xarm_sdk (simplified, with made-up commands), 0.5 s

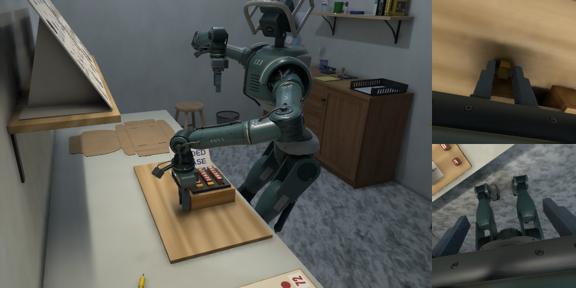R 273 -49 290, 0 0 -100, 0 -100 0, 110. L 412 467 37, 0 0 -100, 30 -96 0, 27. Base. Camera 386 1398 628, -7 -92 -39, -100 7 1
right.set_servo_cartesian([272.6, -49.3, 289.5, -180.0, 0.0, 0.0])
right.set_gripper_position(850)
left.set_servo_cartesian([412.2, 467.0, 37.4, 179.8, 0.1, 17.2])
left.set_gripper_position(207)
base.move(0.0, 0.0, 0.0)

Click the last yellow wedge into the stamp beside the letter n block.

right.set_servo_cartesian([272.2, -49.8, 289.7, -180.0, 0.0, 0.0])
left.set_servo_cartesian([412.2, 467.0, 35.4, 179.9, 0.0, 17.2])
left.set_gripper_position(52)
